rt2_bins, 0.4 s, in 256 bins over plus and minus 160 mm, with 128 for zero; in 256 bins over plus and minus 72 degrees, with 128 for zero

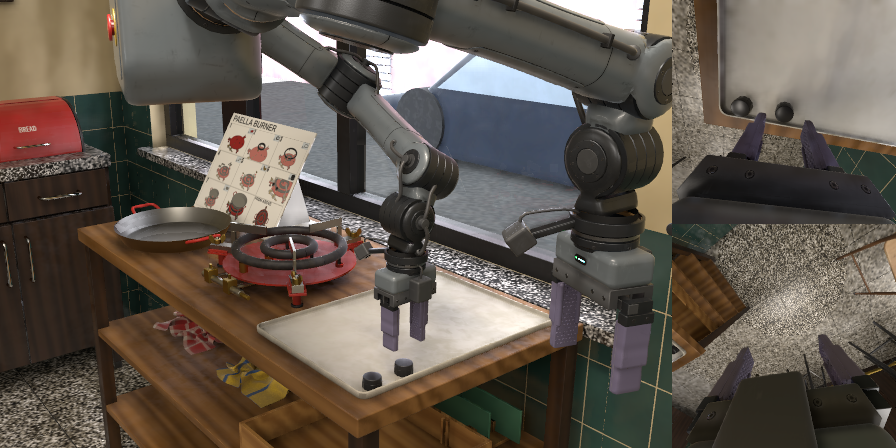R 336 -519 1117, 0 0 -100, 0 -100 0, 94. L 328 -39 921, 0 0 -100, 94 35 0, 50. Base. Camera -124 -1126 1484, 28 91 -30, 95 -30 -1

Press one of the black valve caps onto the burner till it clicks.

0 128 128 128 128 128 128 0 128 128 122 128 128 128 119 128 128 128
